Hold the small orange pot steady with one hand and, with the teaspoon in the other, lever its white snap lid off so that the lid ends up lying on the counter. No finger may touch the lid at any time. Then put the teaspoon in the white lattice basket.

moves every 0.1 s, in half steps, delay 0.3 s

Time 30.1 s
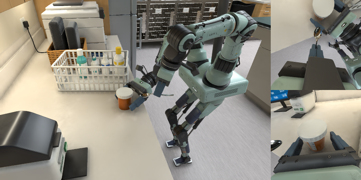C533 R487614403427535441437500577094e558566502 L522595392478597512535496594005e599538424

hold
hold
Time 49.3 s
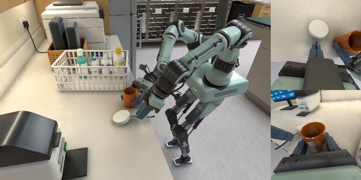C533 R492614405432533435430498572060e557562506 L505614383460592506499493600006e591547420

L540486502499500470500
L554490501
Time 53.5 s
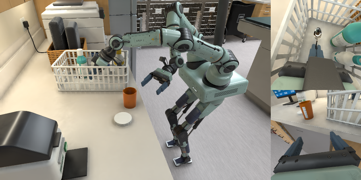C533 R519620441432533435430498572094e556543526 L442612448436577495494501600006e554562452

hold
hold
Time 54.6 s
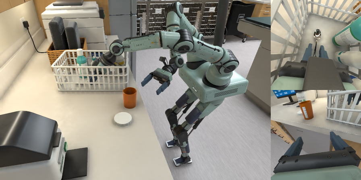C533 R519620441432533435430498572094e556543526 L442614448436577496493500600028e554562451

L521388489492498500500
L537380480494500498500
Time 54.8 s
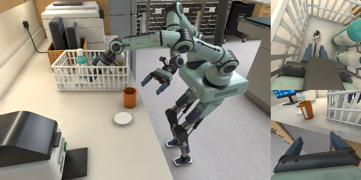C533 R519620441432533435430498572094e556543526 L442610448436577495493501600028e555561453

L554382467496500494500
L573396452499502488500
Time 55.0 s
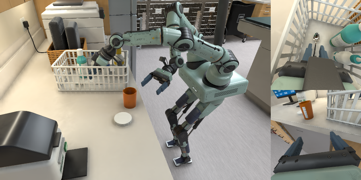C533 R519620441432533435430498572094e556543526 L443602448436577493493503600028e556558454

L589414434503502482500
L598438423505502478500
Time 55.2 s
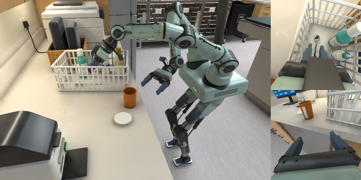C533 R519620441432533435430498572094e556543526 L446592446437577492493505600028e559554453

L596460421505502478500
L577480436505502482500
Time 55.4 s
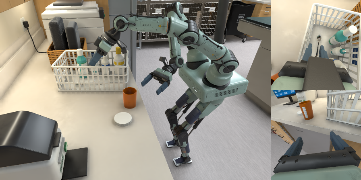C533 R519620441432533435430498572094e556543526 L452583442439579492494506600028e562550451

L546492462
L521498483
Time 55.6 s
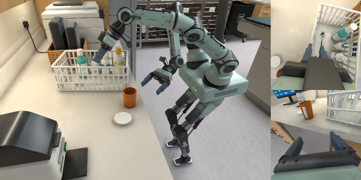C533 R519620441432533435430498572094e556543526 L462577434445584493495504600028e566547447

L506500494500500496500
L502500498500500498500
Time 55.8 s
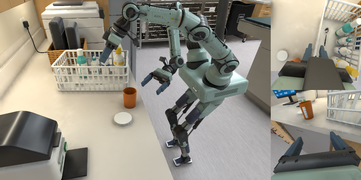C533 R519620441432533435430498572094e556543526 L467576430448585495495504600028e569545445

hold
hold
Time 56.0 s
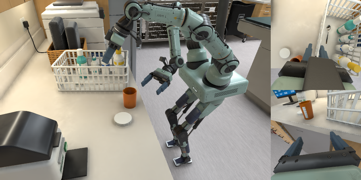C533 R519620441432533435430498572094e556543526 L468576429449586495495503600028e569545445

hold
hold
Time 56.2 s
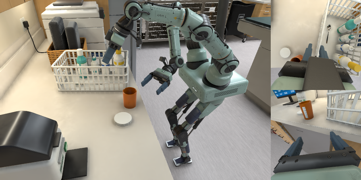C533 R519620441432533435430498572094e556543526 L468576429450586495496503600028e569545445

hold
hold
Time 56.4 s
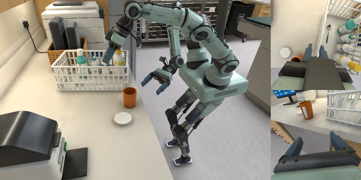C533 R519620441432533435430498572094e556543526 L468576429450586495496503600028e569545445

hold
hold
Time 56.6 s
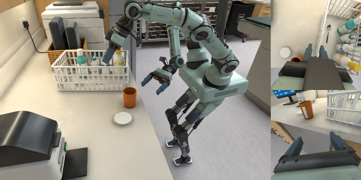C533 R519620441432533435430498572094e556543526 L468576429450586495496503600028e569545445

hold
hold
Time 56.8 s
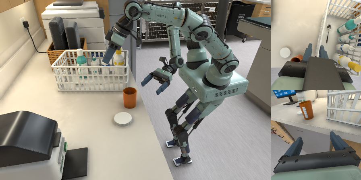C533 R519620441432533435430498572094e556543526 L468576429450586495495503600028e569545445

hold
hold
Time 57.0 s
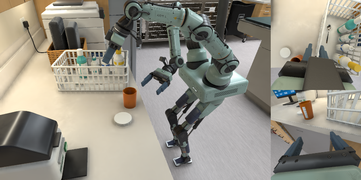C533 R519620441432533435430498572094e556543526 L468576429450586495495503600028e569545445

done
